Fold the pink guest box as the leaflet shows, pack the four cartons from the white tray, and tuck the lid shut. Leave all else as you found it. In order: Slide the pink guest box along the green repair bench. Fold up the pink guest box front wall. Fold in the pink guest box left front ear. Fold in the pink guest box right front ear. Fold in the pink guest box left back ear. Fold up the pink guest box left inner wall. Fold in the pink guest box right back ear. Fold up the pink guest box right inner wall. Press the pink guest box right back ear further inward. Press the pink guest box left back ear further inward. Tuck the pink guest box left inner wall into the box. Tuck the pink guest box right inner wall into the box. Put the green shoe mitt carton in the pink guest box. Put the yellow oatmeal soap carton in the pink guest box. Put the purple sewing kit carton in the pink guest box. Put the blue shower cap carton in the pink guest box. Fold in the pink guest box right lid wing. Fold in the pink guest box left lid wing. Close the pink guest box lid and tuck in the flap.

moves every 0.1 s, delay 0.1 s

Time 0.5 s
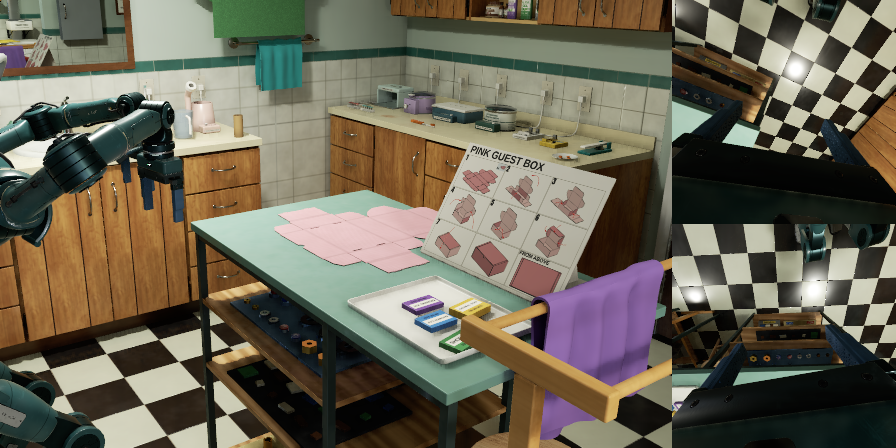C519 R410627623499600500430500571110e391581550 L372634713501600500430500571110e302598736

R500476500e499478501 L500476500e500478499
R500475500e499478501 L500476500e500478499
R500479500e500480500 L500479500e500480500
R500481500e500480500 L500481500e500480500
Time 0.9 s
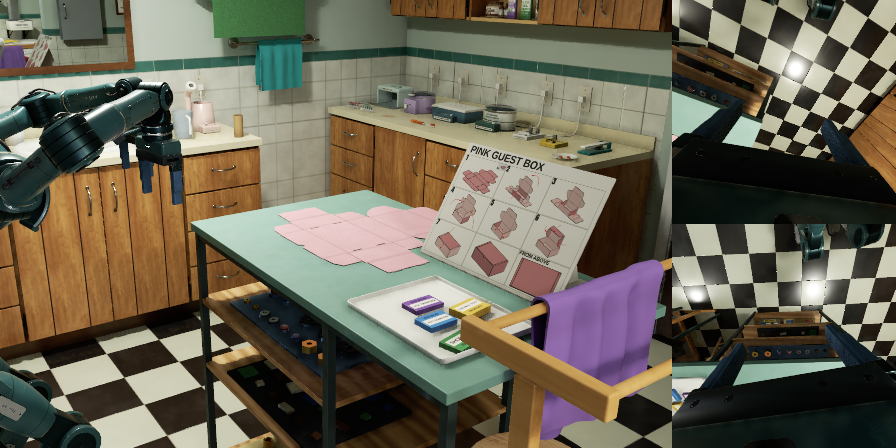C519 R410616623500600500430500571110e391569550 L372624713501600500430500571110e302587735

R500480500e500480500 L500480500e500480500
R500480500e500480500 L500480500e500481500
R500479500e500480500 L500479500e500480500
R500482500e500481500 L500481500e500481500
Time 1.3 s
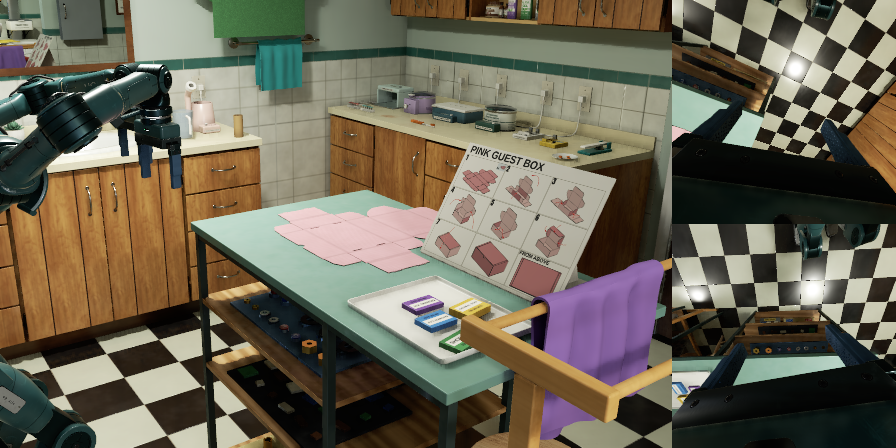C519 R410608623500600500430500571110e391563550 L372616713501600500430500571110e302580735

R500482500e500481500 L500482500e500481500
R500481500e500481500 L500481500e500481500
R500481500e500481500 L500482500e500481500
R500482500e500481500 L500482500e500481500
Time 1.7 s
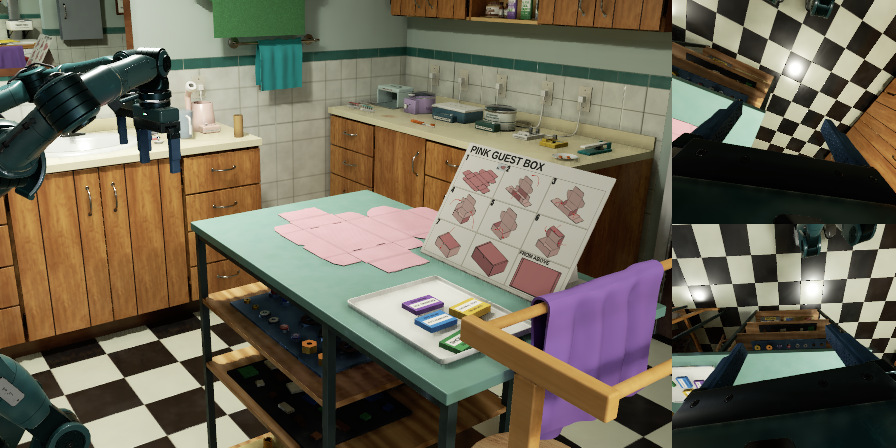C519 R410600623500600500430500571110e391554550 L372607713501600500430500571110e302572735

R500482500e500481500 L500481500e500481500
R500484500e501483499 L500484500e500483501
R500490500e502487499 L500490500e500487502
hold
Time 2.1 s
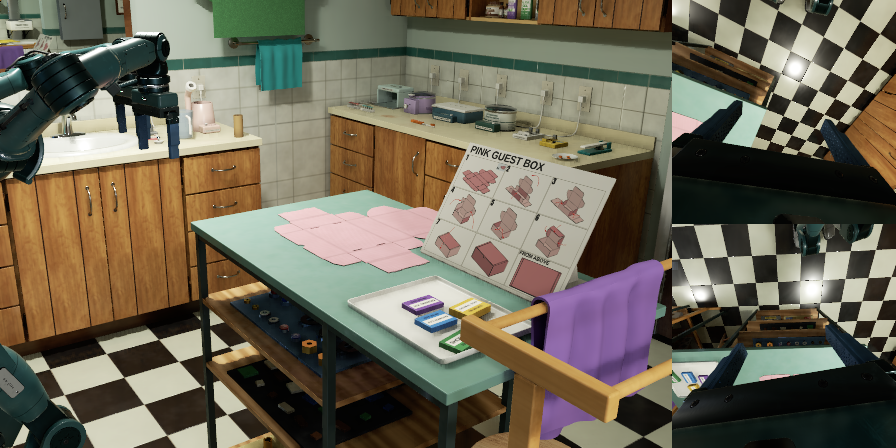C519 R410593623500600500430500571110e391545550 L372600713501600500430500571110e302562736

hold
hold
hold
hold
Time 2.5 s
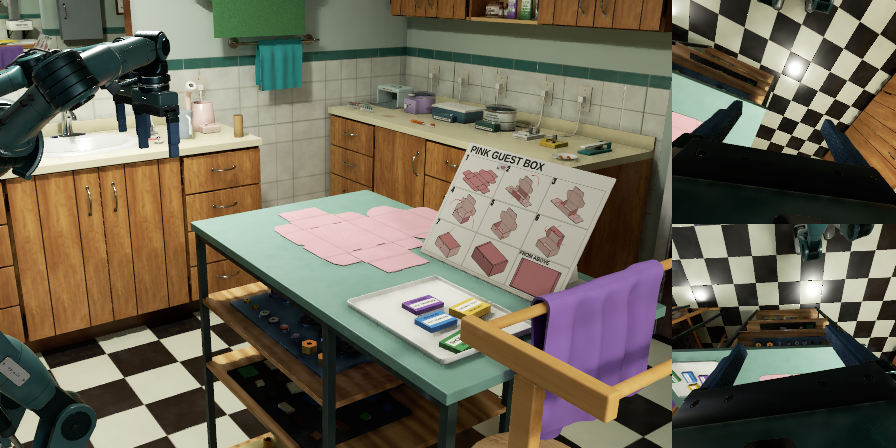C519 R410593623499600500430500571110e392545550 L372600713501600500430500571110e302562736

hold
B503497499
B507493497
B511489496
B515485495
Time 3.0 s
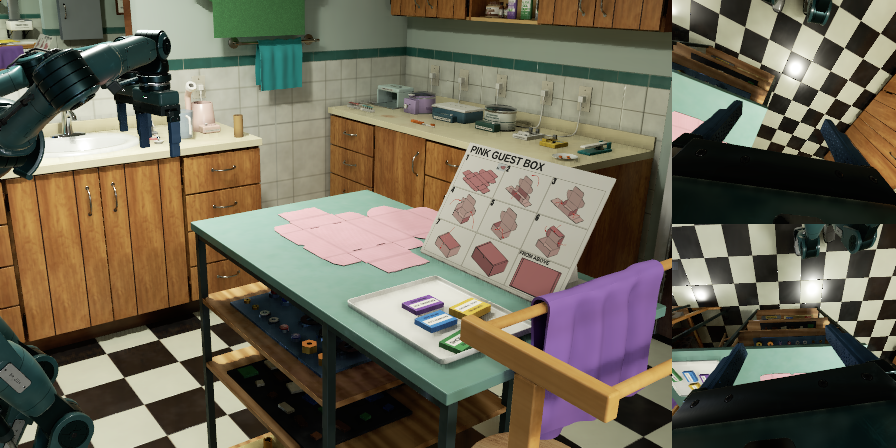C519 R412592622500600500430500571110e395545549 L375600713501600500430500572110e307562736

B518480493
B522476491
B525473490
B528471490
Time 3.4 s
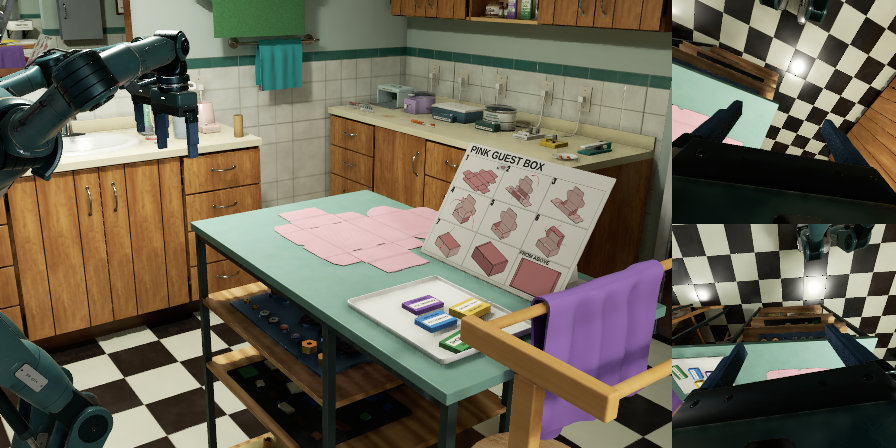C519 R425593618500600500432500573110e406545546 L390600710501600500432500573110e323562735

B530468489
B532466487
B534465487
B535463486
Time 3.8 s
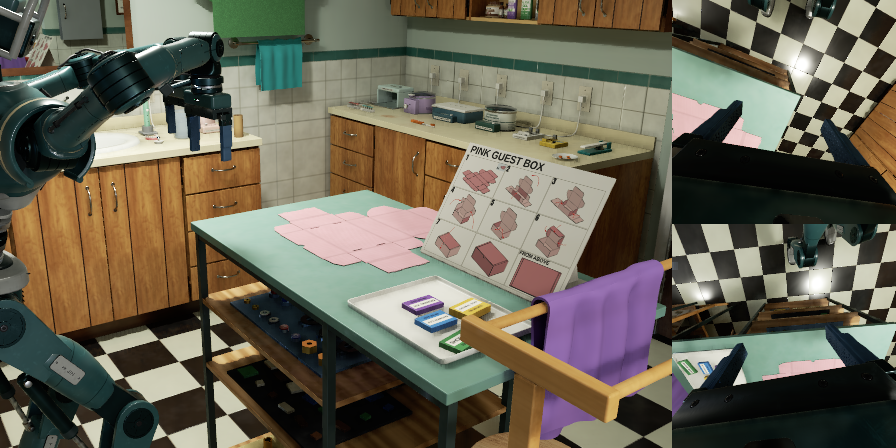C519 R444593613500600500434500575110e423545541 L412600706501600500435500576110e347562732

B536462486
B536461486
B536461486
B535463486
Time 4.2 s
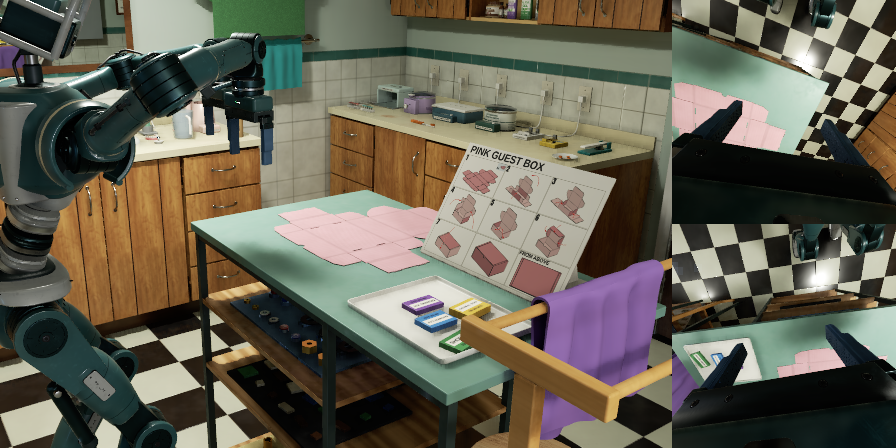C519 R463593606500600500437500578110e438545536 L435600701501600500437500578110e368562730

B535464487
B533465488
R500500500 B531467488
B528470489
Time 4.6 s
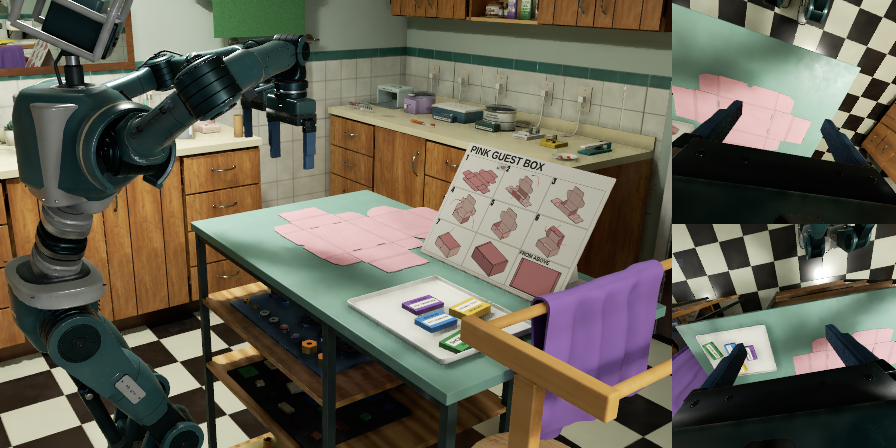C519 R487593598499600500441500580110e460545527 L463600693501600500441500581110e400562725

B526473490
B523476491
B519480492
B515484494
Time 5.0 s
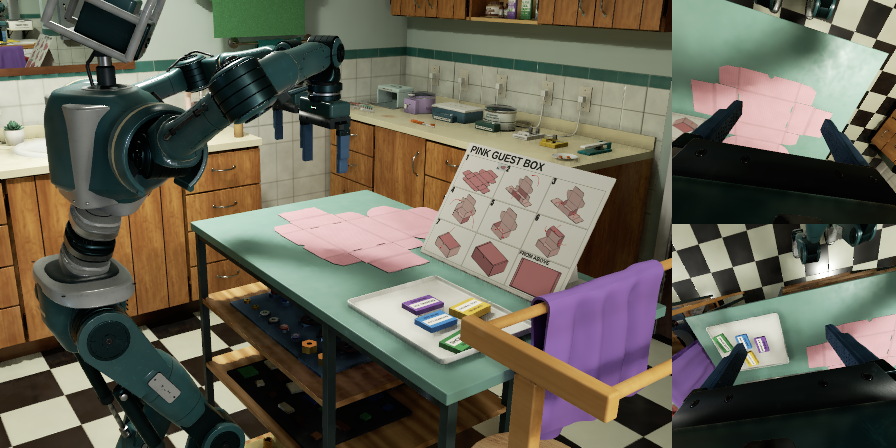C519 R502593591499600500443500582110e472545522 L481600687501600500443500582110e417562721

B512488496
B508491497
B504496499
hold
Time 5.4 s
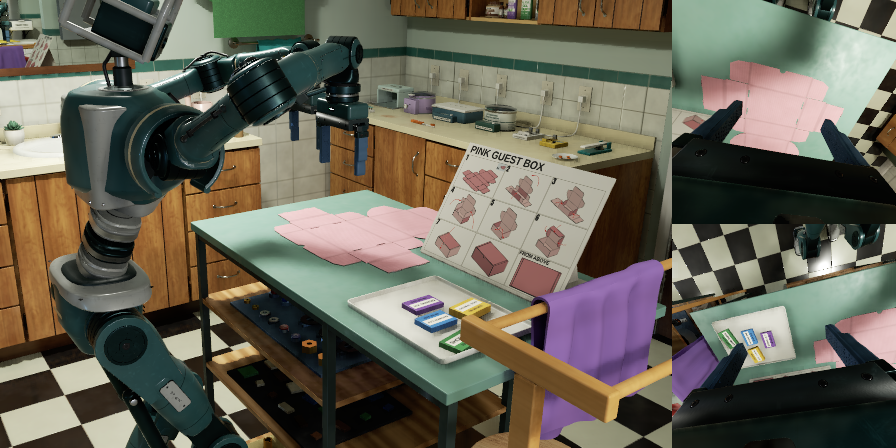C519 R508593588499600500444500583110e476545520 L488600685501600500444500583110e423562719

hold
hold
hold
hold
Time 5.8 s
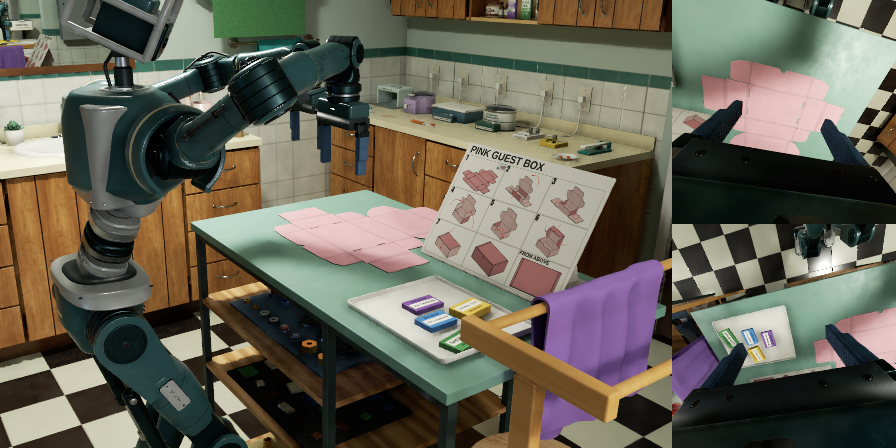C519 R508593589499600500444500583110e476545521 L488600685501600500444500583110e423562720

R500500500
R502500498501501500500
R505502495503504501500
R508503493504506501500e498510492
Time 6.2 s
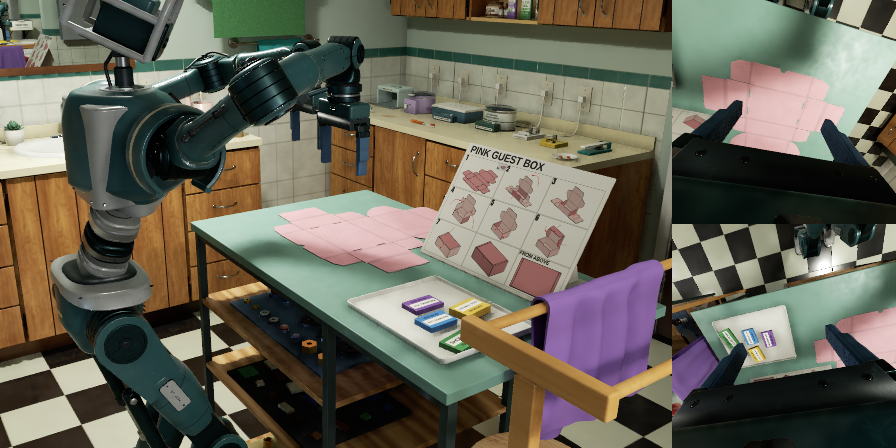C519 R508593588500600500444499583110e476546520 L488600685501600500444500583110e423562720

R511505491505507501500e497512491
R513507489506509502500e498518488
R516509488508510503500e499523487
R517513488509511504500e499527487
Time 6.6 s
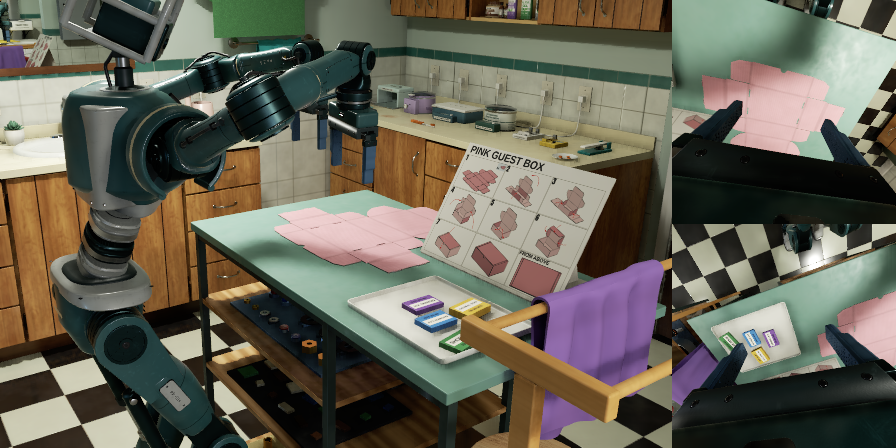C519 R513595584497599510456490589110e475554514 L488600685501600500444500583110e423562720

R518518489509512505500e501532488
R518522491509512505500e503535491
R518527495510511507500e506541494
R517532501510510508500e508542498
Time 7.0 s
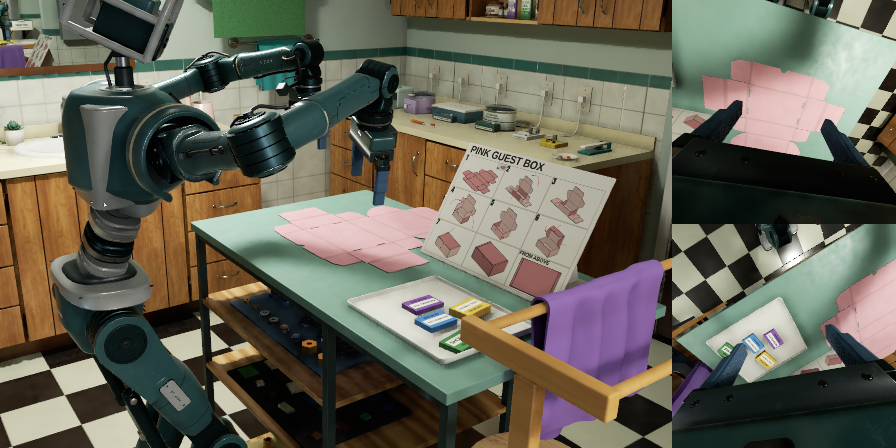C519 R520602580494597523471476593110e476565511 L488600685501600500444500583110e423562720

R516535509509508509500e512543503
R514538518508507509500e516544510
R511539527507504509500e519541518
R509537536505502509500e522538525
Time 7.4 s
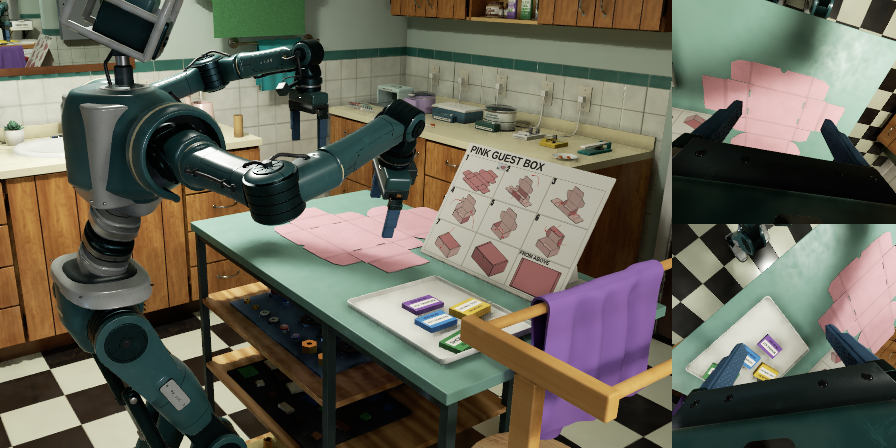C519 R527619585484591539489459590110e483589515 L488600685501600500444500583110e423562720

R506536544503499508500e524532531
R503533551501497506500e526526537
R500528555499495505500e526519541
R497523557497494503500e526512545
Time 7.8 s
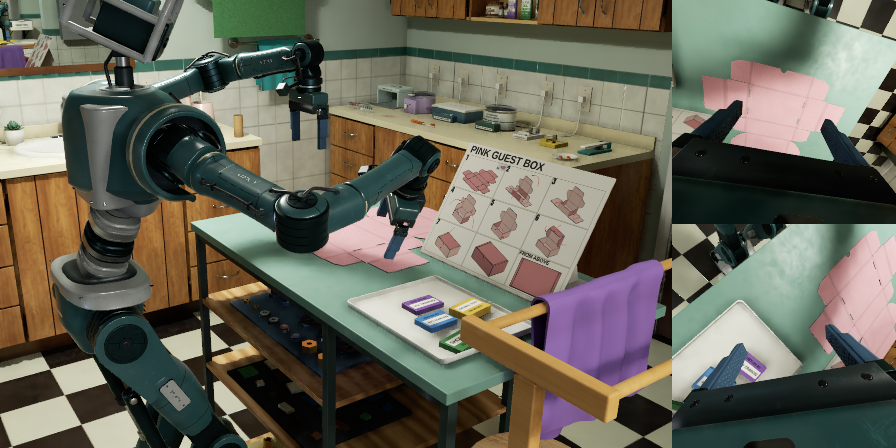C519 R529634605472586542491455589110e495601531 L488600685501600500444500583110e423562720

R495517557495493500500e524505547
R494513555494492497500e522499549
R494509552493491495500e519493549
R495505547492492493500e517486548
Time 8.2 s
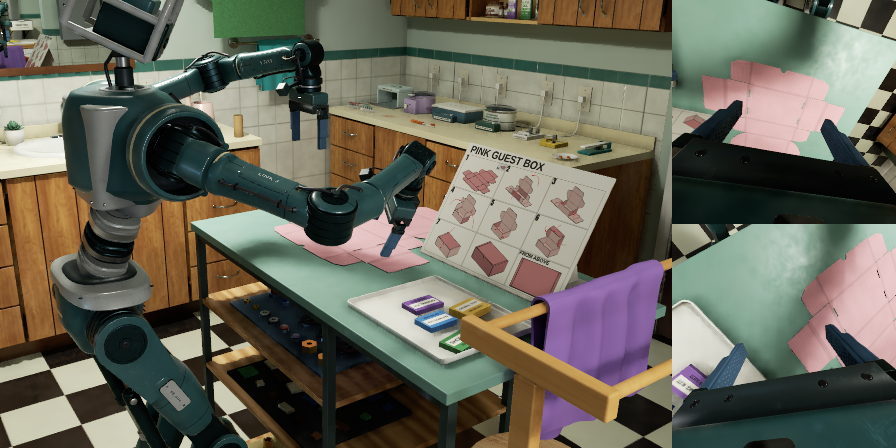C519 R527641627468589533482461590110e503602547 L488600685501600500444500583110e423562720

R497502542491493491500e513483545
R499499536491493489500e509482541
R500496531491494489500e506480538
R502494526492495489500e504478535
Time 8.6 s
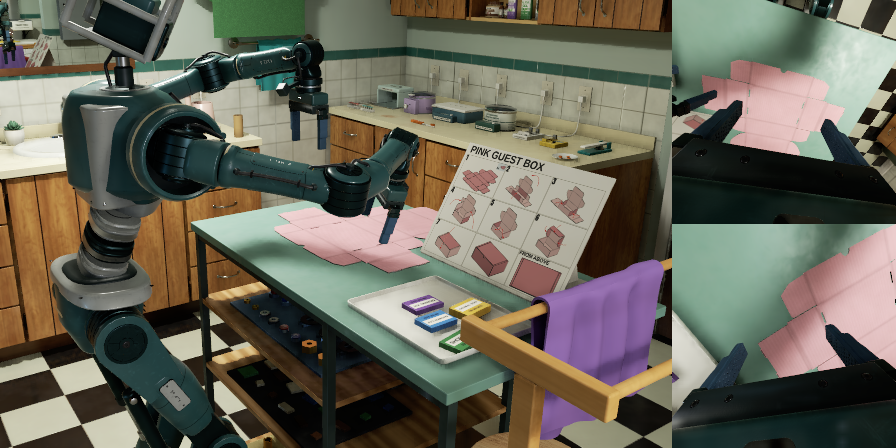C519 R526642645476596517467476591110e509595567 L488600685501600500444500583110e423562720

R503493522493496489500e501480528
R504493517494497489500e500482524
R504493514495497491500e499483520
R505494510497498493500e499487514
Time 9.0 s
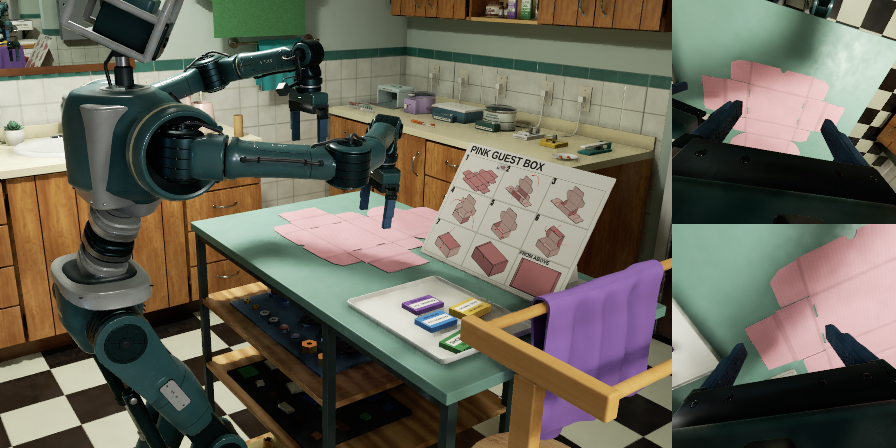C519 R527639656493600503458494591110e509584582 L488600685501600500444500583110e423562720

R503495507498499495500e499491510
R502498503498499497500
R501499501
hold
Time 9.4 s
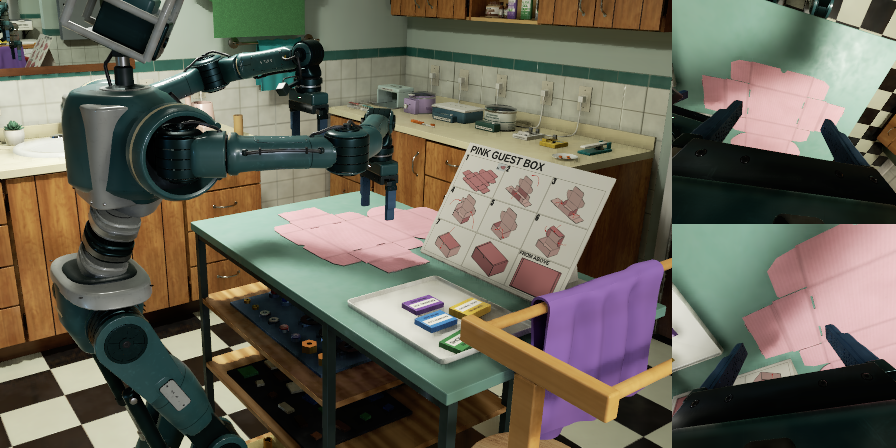C519 R529638658500600500456500590110e509582586 L488600685501600500444500583110e423562720

hold
hold
R497511512501500500460 L502513509500499500460
R494522525501500500460 L504528519500498500460
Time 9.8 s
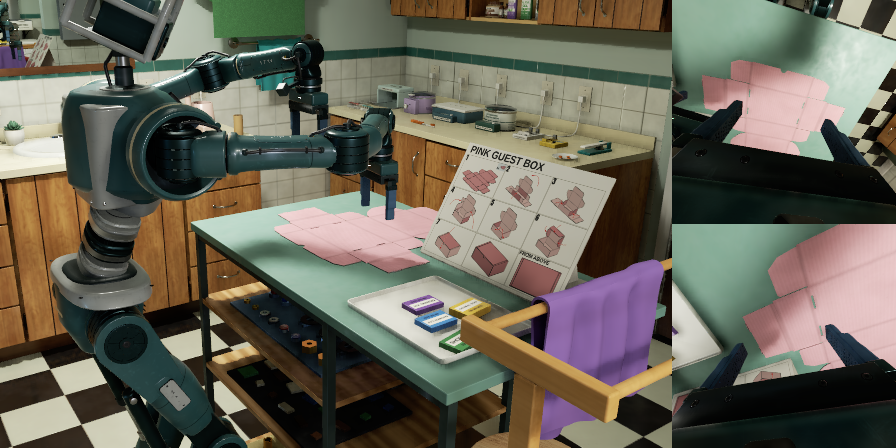C519 R528639660500600500456500590108e509583587 L488602686501600501444500583107e423563720

R492534533500500500460 L505542528500497500460
R492538533500501499460 L506549533500497500460
R494537521500501499460 L507554535500496500460
R498530508500500500460 L507553535500496500460
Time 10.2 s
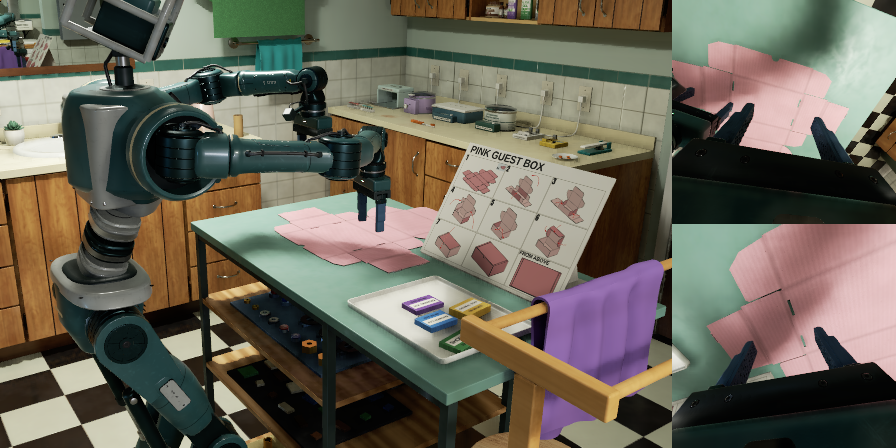C519 R525654672500600500457500590072e505590600 L491622700501600500440500580071e420574725

R500518501500500500460 L507554535500496500460
R500506500501500500460 L507553534500496500460
R500500500501500500460 L506552530500497500460
R500500500500500500460 L505548524500497500460
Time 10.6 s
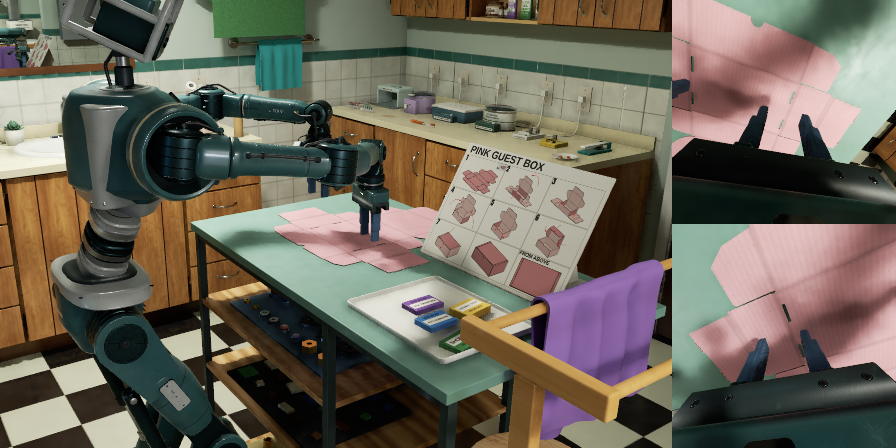C519 R525659673500600501457499590036e504592601 L494645714500600500435500576035e420585726

R500500500500500500464 L504540514500498500465
L502531505500498499500
L500516501
L500505500
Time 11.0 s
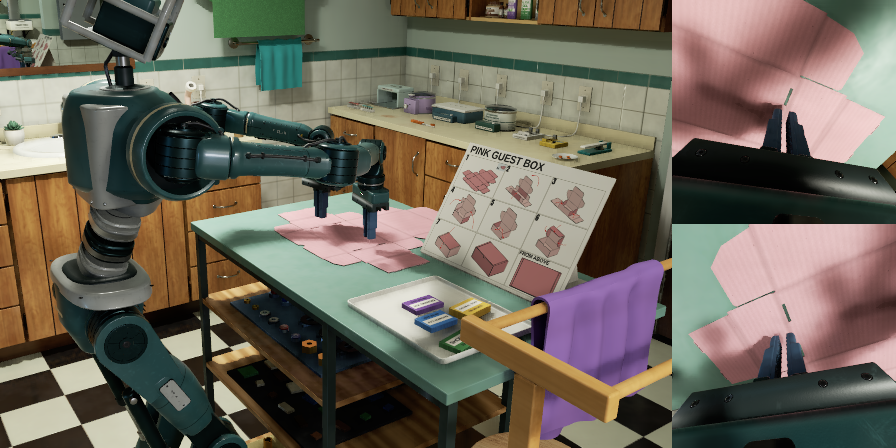C519 R525659673500600501457499590000e504592601 L495659718500600500433500574000e421592724

hold
hold
R500510500 L500508500
R500520500 L500516500
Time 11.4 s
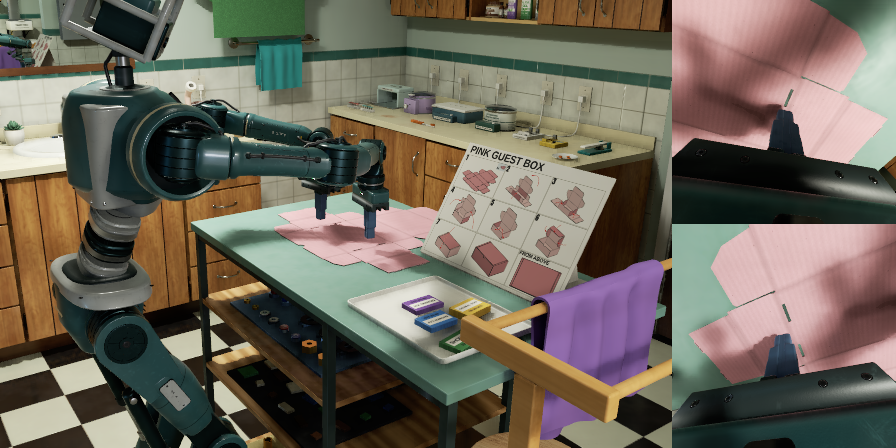C519 R525659673500600501457499590000e504592601 L495659718501600500433500574000e421592724

R500524500 L500519500
R501520500 L500516499
R500512500 L500509499
L499509499
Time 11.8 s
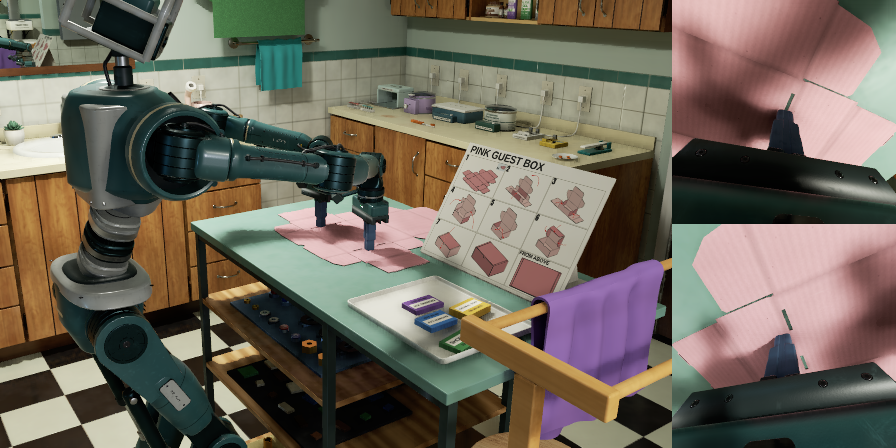C519 R525667673500600501457499590000e503596602 L495665718501600500433501574000e421595723

hold
hold
R490507493 L488507492
R478507485 L476506484
R466507477 L465505477
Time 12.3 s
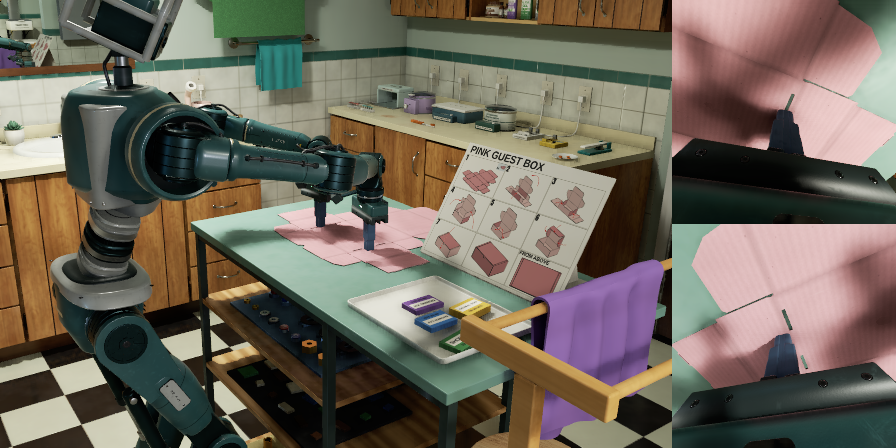C519 R524667672501600501457499590000e504596600 L494665718501600501433501574000e420595725

R460508473 L460505474
R459508471 L459505473
R459508472498500501500 L459505473
R464508475 L463505476
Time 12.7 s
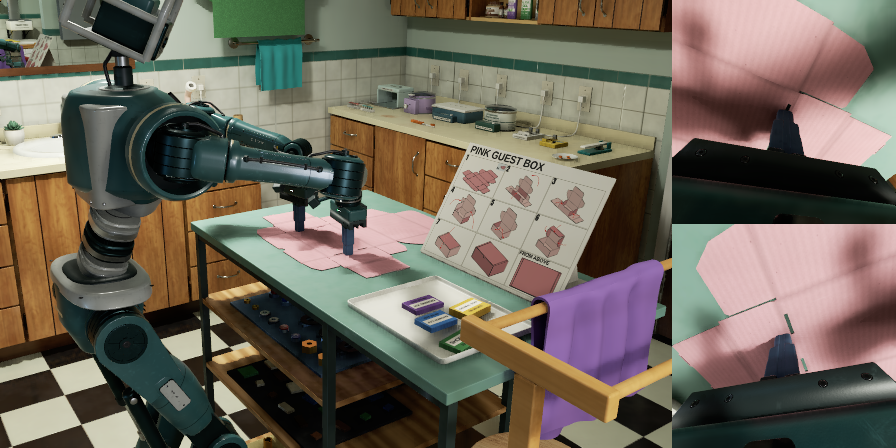C519 R509667662501600502457499590000e507596587 L479665707502600501433501575000e409594733

R469509479 L469505480
R481509486 L481505488
R490509492
hold
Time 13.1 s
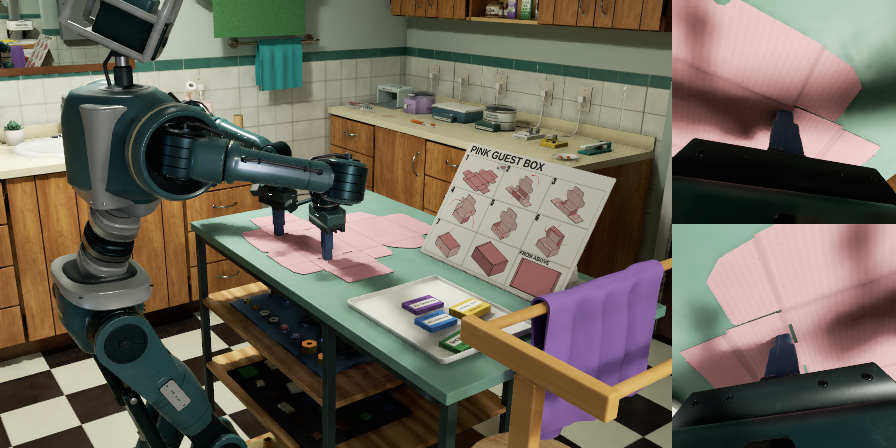C519 R498666655502600502457499590000e508596581 L467665700502600500433501575000e403594736

hold
R495493496499509502500 L498496496
R492480496499520502500 L499488492497500500500
R483472498500531500500 L510479489490502497500
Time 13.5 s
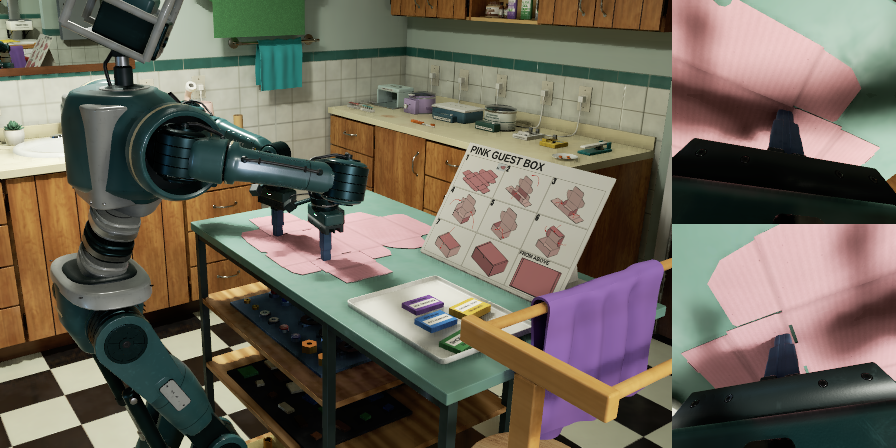C519 R496665654500600501465499594000e508595580 L466664698501600499433501575000e403594737

R469477497500538500500 L520478488482504494500
R462485497500541500500 L530483488477504492500
R460491497500542500500 L536488489475505492500
R458495497500543500500 L539492489475505492500
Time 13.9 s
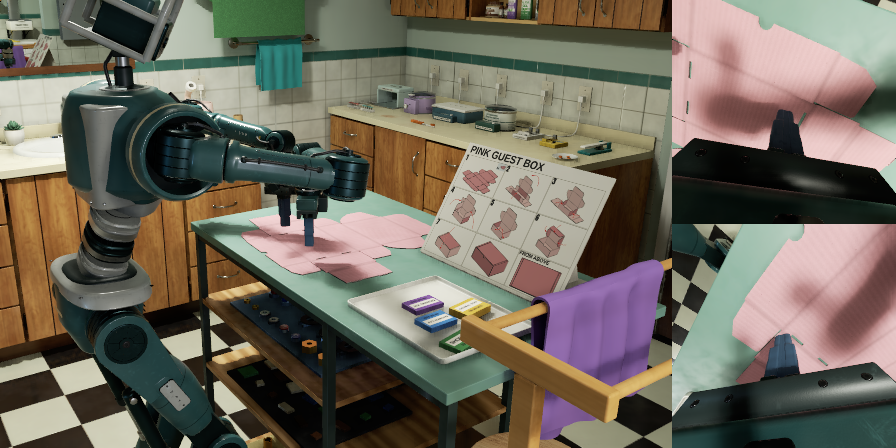C519 R483655653501600501521499598000e508595582 L476656693509596472439527574000e403597736

R458498498500542501500e497506515 L536495489478505492500
R460504501500542501500 L530501489485503494500
R464511506500539500500 L523507489492501497500
R474518510500527500500 L515511491
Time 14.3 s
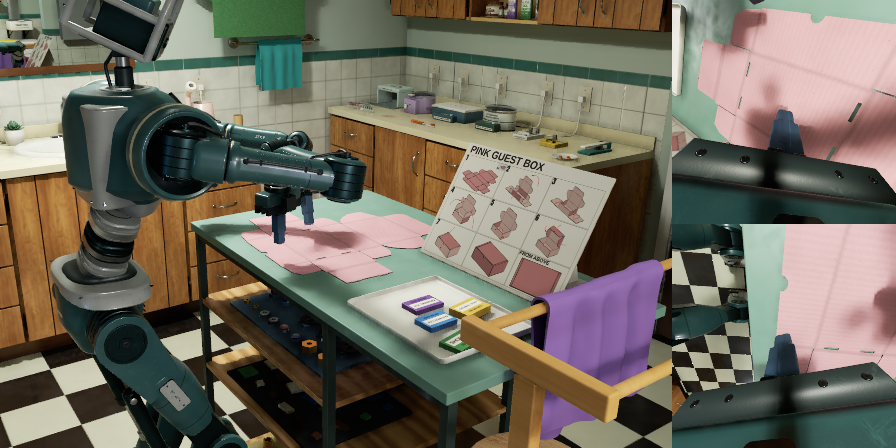C519 R466656653500600500574500568000e506599591 L490654689514583446447552567000e410603730

R484521511500514500500 L508513494
R493514507 L503509497
hold
R500500501501500500500
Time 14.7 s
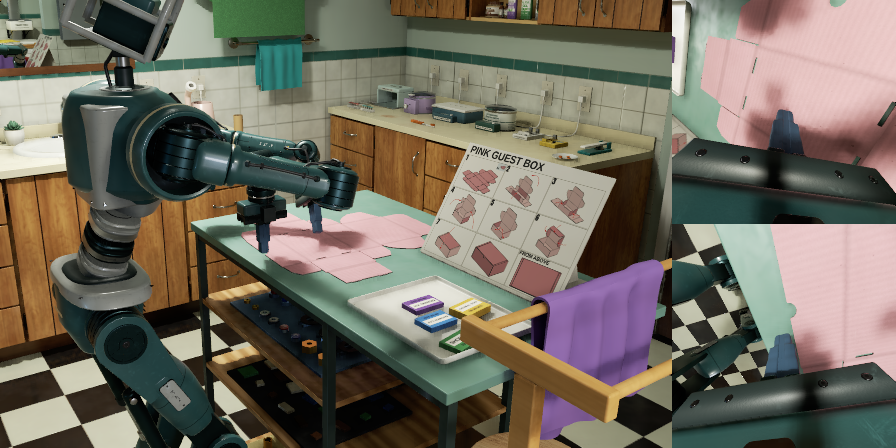C519 R459662656500600500585500552000e503603595 L494659686515582445447553566000e412605728

hold
hold
hold
R500509500 L499506500500501500500
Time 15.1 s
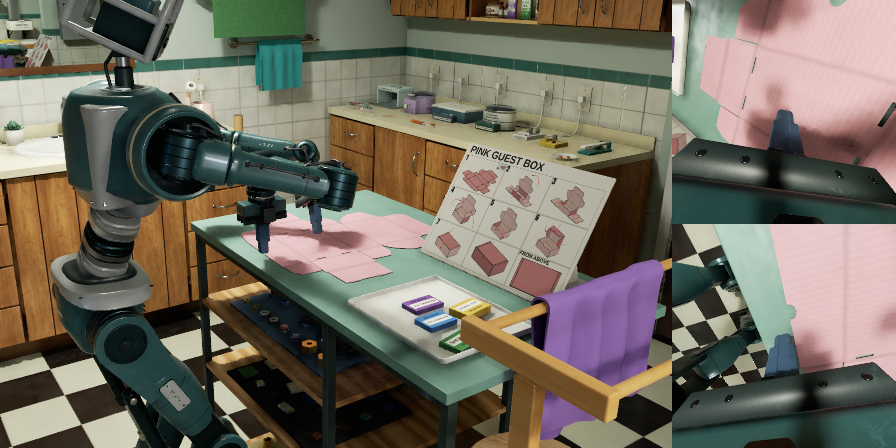C519 R459662656500600501585499552000e504603595 L494659686515582445447553566000e412605728

R499516500500501500500 L499511499
R499513500 L499511499
L500508500
R500503500 L500510500
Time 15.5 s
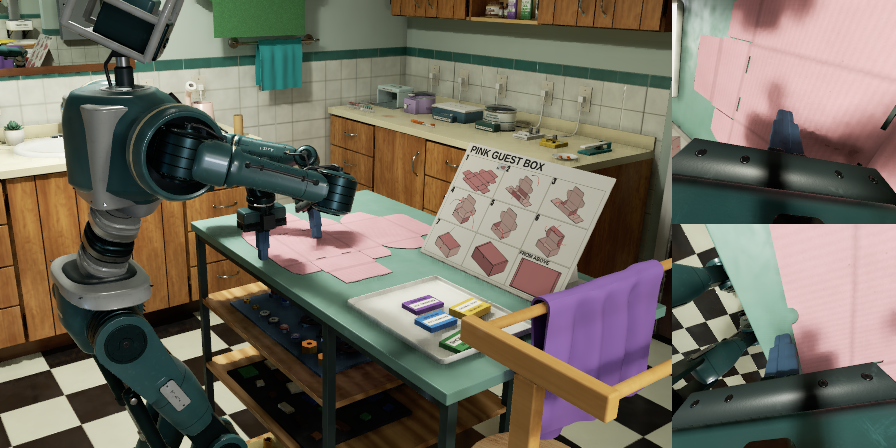C519 R459667656500600500586499551000e503606595 L493663686514582445448553566000e412607727

R502504501 L500512499
R506504503 L499509499
R509504506
R511503506
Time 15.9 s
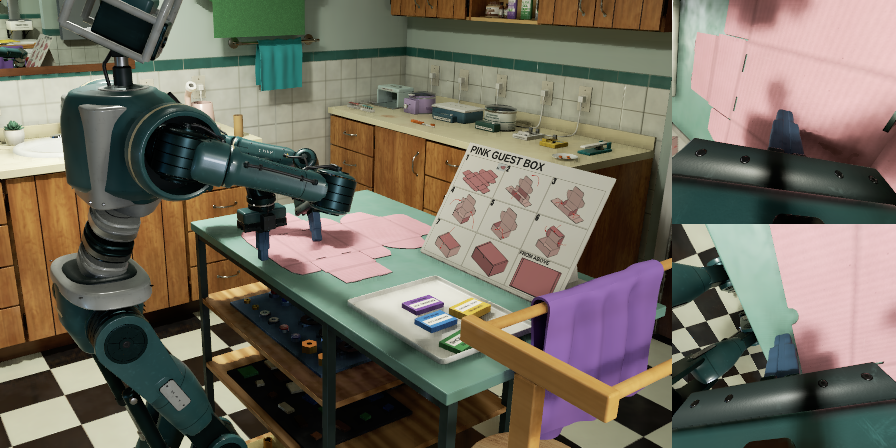C519 R459667657500600500585500552000e503606595 L493664686515582445448554566000e412608727

R509502505
R507499503
R507496504
R507488504
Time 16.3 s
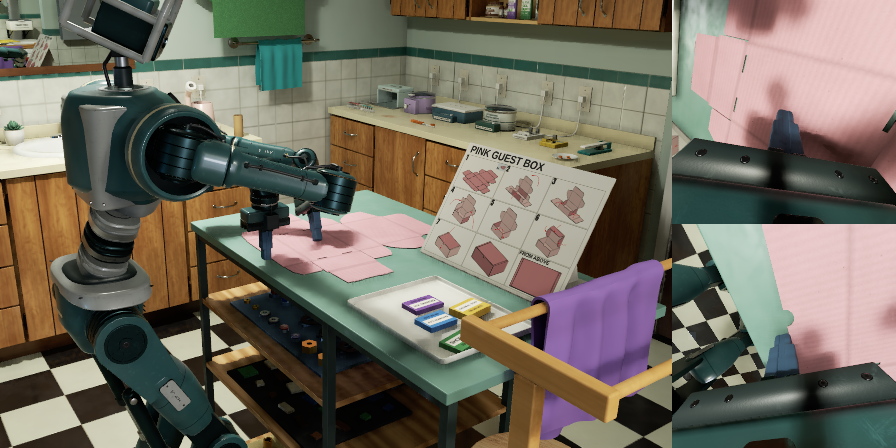C519 R461667657499600500586501552000e503605595 L494664686516582445448554566000e411608727

R507480505
R510477506
R510478507
R503491503
